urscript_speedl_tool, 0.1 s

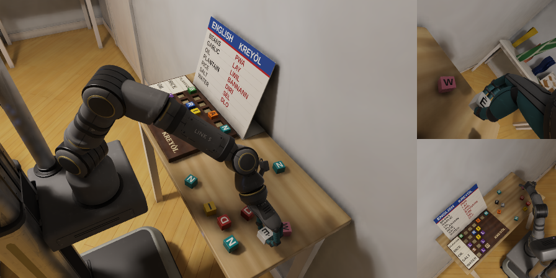R 145 683 369, -1 100 0, 59 0 -80, 25, tips 13 20 104, 18 58 105, 3 58 105. Base. Camera 755, 0 69 72, 100 0 0

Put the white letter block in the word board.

speedl(in_tool([0.034, -0.206, -0.034, 0.14, -0.07, -0.50]), a=5)
rq_move(220)
set_thumb([0.000, 0.000, 0.000])
set_index([0.000, 0.000, 0.000])
set_middle([0.000, 0.000, 0.000])
set_base([0.000, 0.000, 0.00])
